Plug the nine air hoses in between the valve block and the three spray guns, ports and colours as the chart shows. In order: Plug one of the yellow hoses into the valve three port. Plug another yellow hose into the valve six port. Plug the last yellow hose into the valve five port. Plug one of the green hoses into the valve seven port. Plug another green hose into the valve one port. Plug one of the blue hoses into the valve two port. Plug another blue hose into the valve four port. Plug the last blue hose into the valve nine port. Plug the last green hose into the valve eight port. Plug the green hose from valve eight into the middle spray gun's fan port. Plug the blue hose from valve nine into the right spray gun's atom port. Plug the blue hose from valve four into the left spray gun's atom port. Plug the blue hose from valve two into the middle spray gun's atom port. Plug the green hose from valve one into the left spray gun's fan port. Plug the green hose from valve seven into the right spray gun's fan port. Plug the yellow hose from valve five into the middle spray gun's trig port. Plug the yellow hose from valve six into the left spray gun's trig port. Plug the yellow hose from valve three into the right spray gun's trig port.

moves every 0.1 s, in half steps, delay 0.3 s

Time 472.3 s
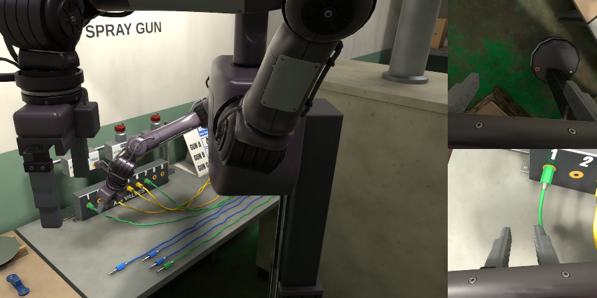C523 R396684536453587518536500593029e491601570 L452561352500600500493500600110e528496358

R534502458500464500500
R534502456500464500500
R536502458500466500500
R536502458498464500500
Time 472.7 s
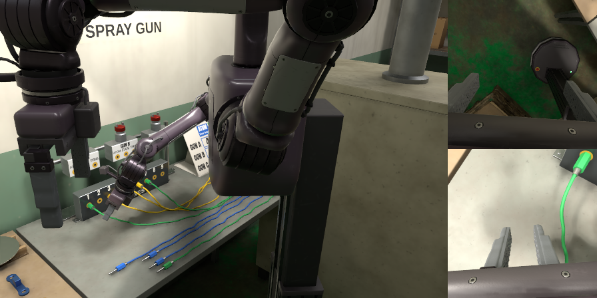C523 R404685525450587503506500600029e493596574 L452561352500600500493500600110e528496358

R536504458498464500500
R536502458500464500500
R536502456500464500500
R536502458500464500500
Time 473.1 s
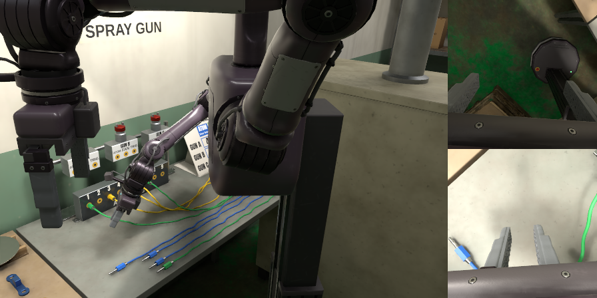C523 R411686516451587489479500598029e494593575 L452561352500600500493500600110e528496358

R538502460500466500500
R538502458500466500500
R538504458500464500500
R536508458500464500500
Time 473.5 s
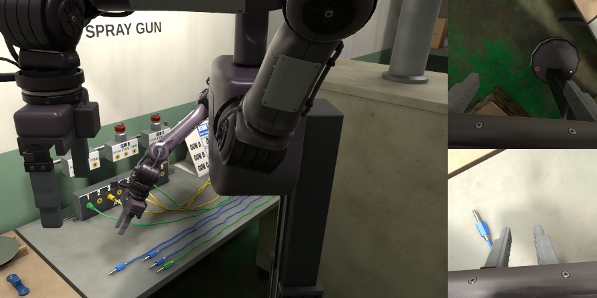C523 R419687506456587476453500588029e494592576 L452561352500600500493500600110e528496358

R524526460500472500500
R512546466500480500500
R502546474498488500500
R496534486
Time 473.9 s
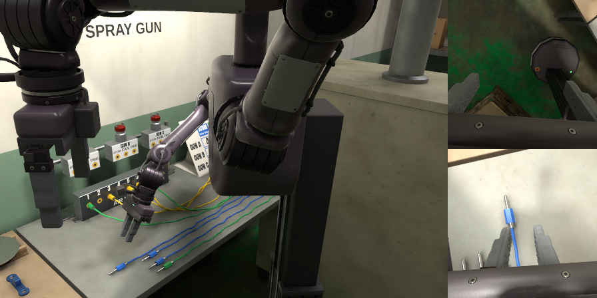C523 R426688497464587466431500573029e494594575 L452561352500600500493500600110e528496358

R498518494500500500500
hold
hold
hold
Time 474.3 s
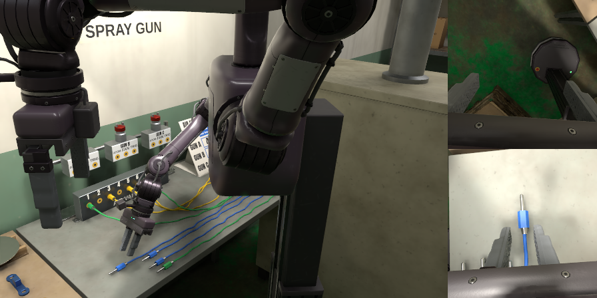C523 R427696491468587462424501565029e492601570 L452561352500600500493500600110e528496358

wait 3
R500500502
hold
hold
R498510494
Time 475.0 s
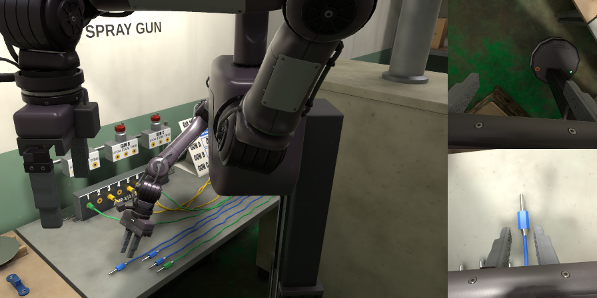C523 R427698491468587462424500565029e492601570 L452561352500600500493500600110e528496358

R492522490
R488532486
R488534484
R492530484
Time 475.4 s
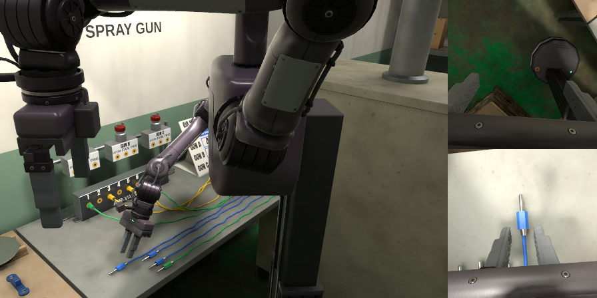C523 R426699491468587462424501565029e492602569 L452561352500600500493500600110e528496358

R494522490
R498512496
R500502500
hold
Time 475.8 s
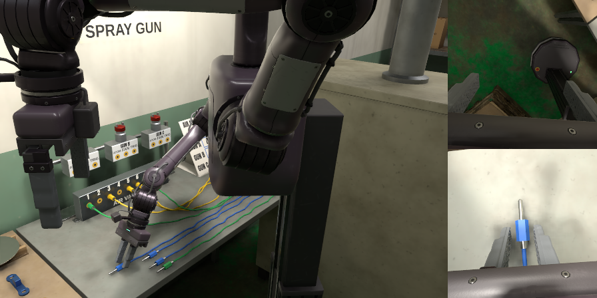C523 R423706487468587462424501565029e490608564 L452561352500600500493500600110e528496358

R502498500500500500472
hold
hold
hold
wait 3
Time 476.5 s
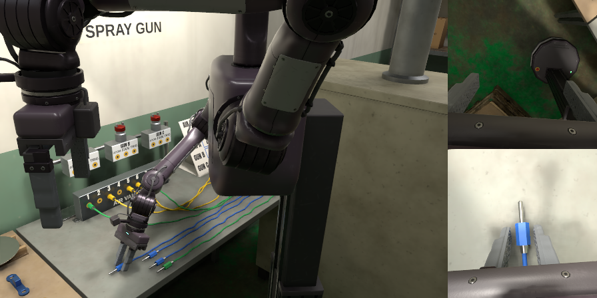C523 R423707487468587462424501565029e489609563 L452561352500600500493500600110e528496358

hold
hold
hold
R502484500
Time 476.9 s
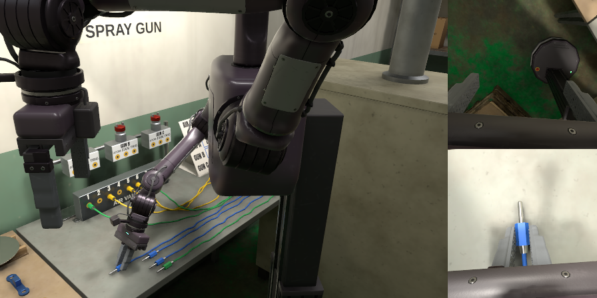C523 R423707487468587462424501565017e489609563 L452561352500600500493500600110e528496358

R502464502
R504444508500504502500e500470526
R508432514500512502500
R502438526500522500500
R494454540500530500500
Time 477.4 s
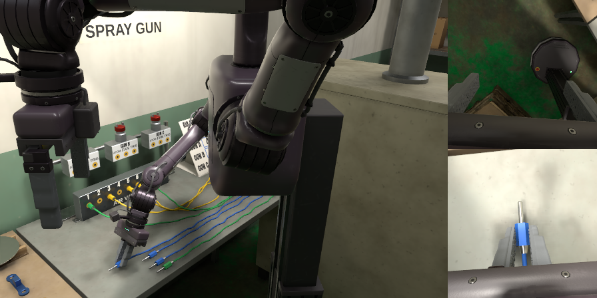C523 R423702487467587462425500566017e490607564 L452561352500600500493500600110e528496358

R484474548500536500500
R480488550500536500500
R478494550500536500500
R478496552500536500500
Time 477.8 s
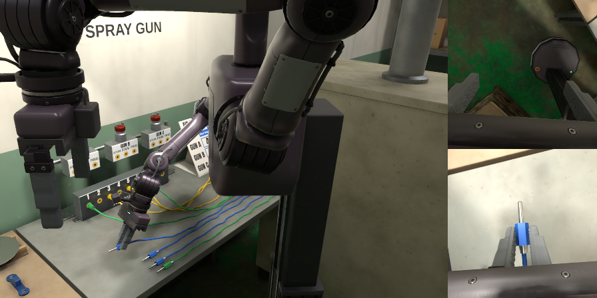C523 R422690494461587469438500579017e492600571 L452561352500600500493500600110e528496358

R480496552500536500500
R480494552500536500500
R482494552500534500500
R482496552500534500500
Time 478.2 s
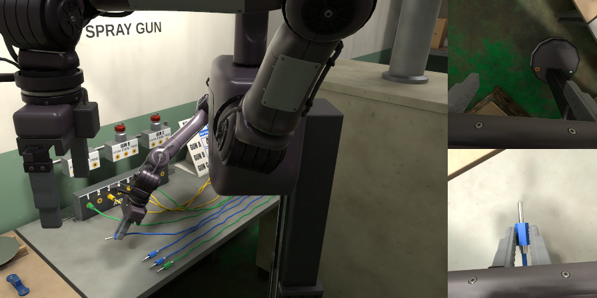C523 R417689505454587481462500593017e495597573 L452561352500600500493500600110e528496358

R480496552502536500500
R480494552502536500500
R482494552500536502500e496498500
R484494552500536502500
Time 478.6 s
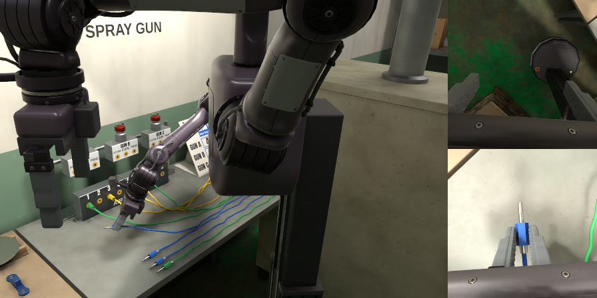C523 R413689517451587494488500599017e496596574 L452561352500600500493500600110e528496358

R482494552500536500500
R482496552500536500500
R484494550500536500500
R484494550500534500500
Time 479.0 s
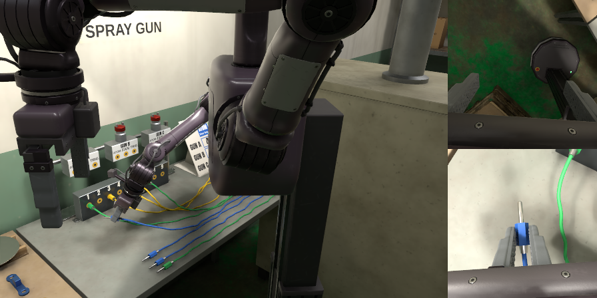C523 R409687528450586508516500599017e496596574 L452561352500600500493500600110e528496358

R484494550502534500500
R484496552502536500500
R480500552500536500500
R476508554500532500500
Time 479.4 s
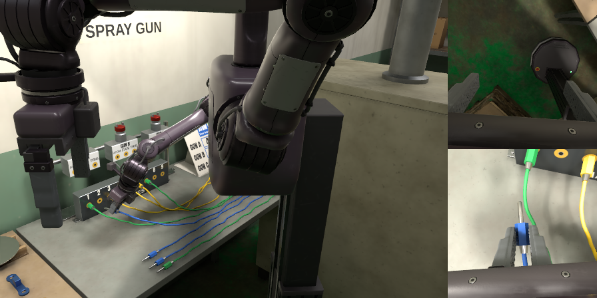C523 R405687538454587519538501592017e496598573 L452561352500600500493500600110e528496358

R470522550500522500500e476518480
R468532540500512500500
R472528528
R482520518
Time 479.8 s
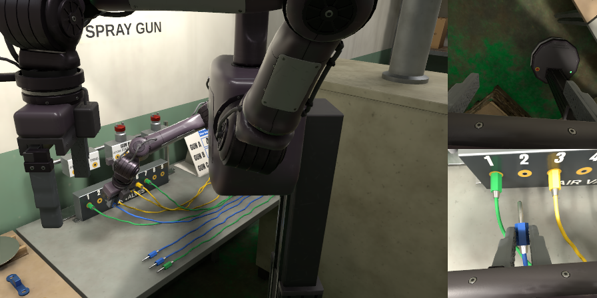C523 R400688551461587531563500578017e494603569 L452561352500600500493500600110e528496358

R492508508
hold
hold
hold
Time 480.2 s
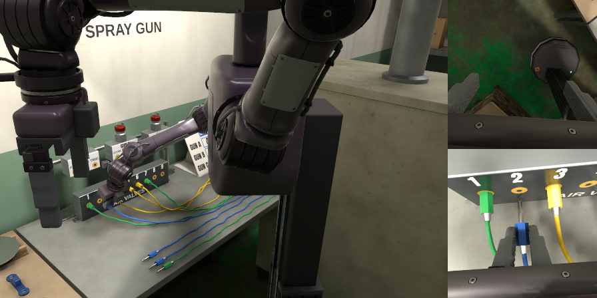C523 R394694557462587533565500576017e490605566 L452561352500600500493500600110e529496358

R498500502
R494500506
R492498508
R492496508
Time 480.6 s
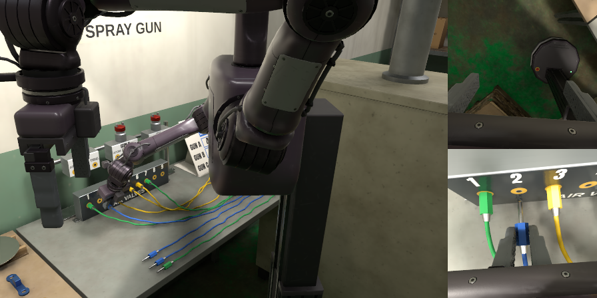C523 R394694557462587533565500576017e489606566 L452561352500600500493500600110e529496358

R492498508
R492498508
R492498508
R490498510
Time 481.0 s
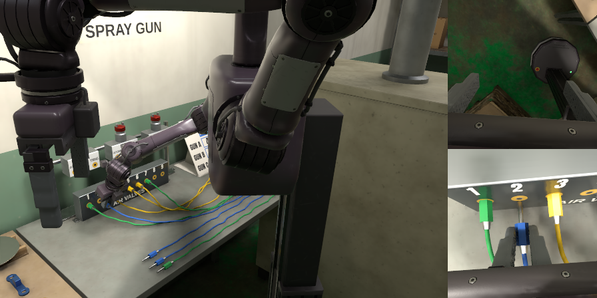C523 R392694559462587533565500576017e488606565 L452561352500600500493500600110e529496358

R486498512
R484498514
R480498518
R476498520
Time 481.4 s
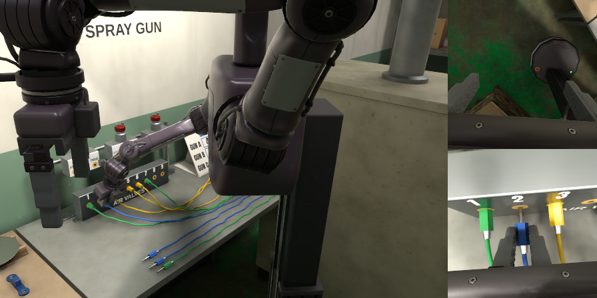C523 R390694561462587532565500576017e487606564 L452561352500600500493500600110e529496358

R476498522
R470500526
R472500524
R480498518
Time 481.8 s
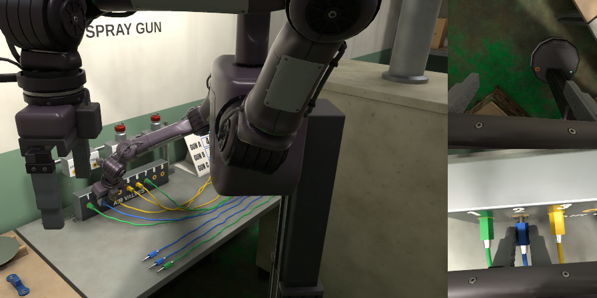C523 R388694563463587532565499576017e484606563 L453561352500600500493500600110e528496358

hold
hold
R488498514
R494498508
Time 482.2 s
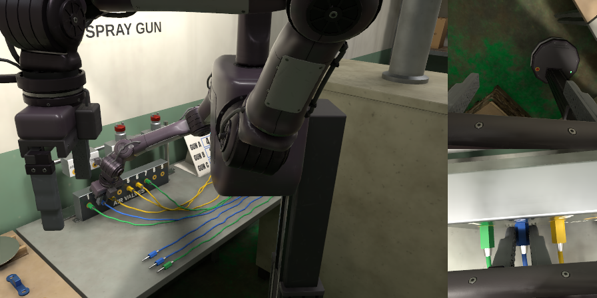C523 R386694564464587532565499576017e482607562 L453561351500600500493500600110e528496358

R500498500
R506498496
R508498496
hold
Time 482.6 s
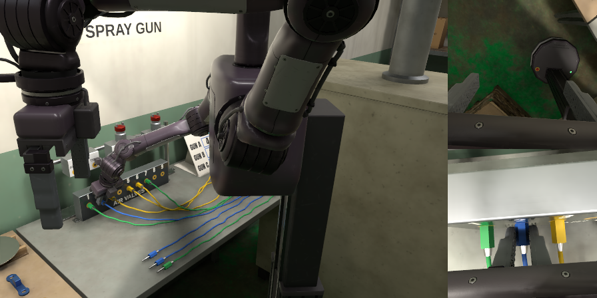C523 R386694564463587532565499576017e483607562 L452561352500600500493500600110e528496358

hold
hold
R504496498
hold
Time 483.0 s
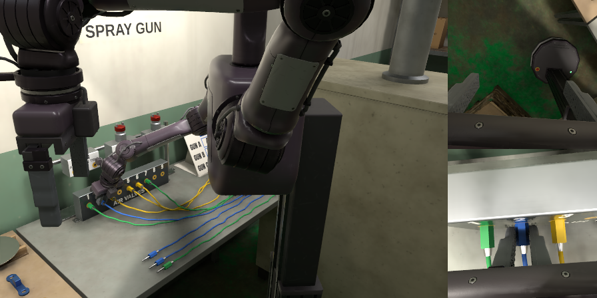C523 R386695564462587532565500576017e484606563 L452561353500600500493500600110e529496358

hold
hold
R504496498500500500512
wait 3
R504498498
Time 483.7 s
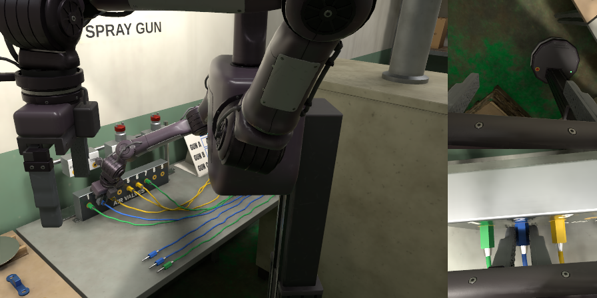C523 R386695564462587532565500576017e484606563 L452561352500600500493500600110e529496358

R510490492
R520480484
R534464476
R544454466500496500500
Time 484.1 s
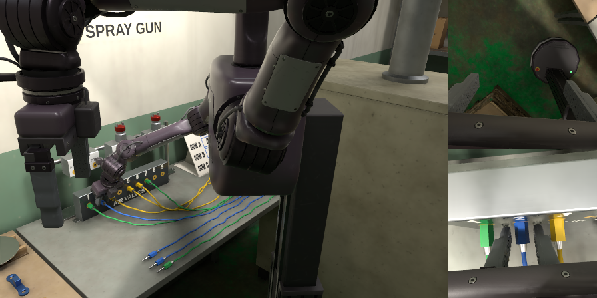C523 R386694564462587532565500576029e485606563 L452561352500600500493500600110e529496358

R550458460500486500500
R554472456500474500500
R552488458500468500500
R546498462500466500500
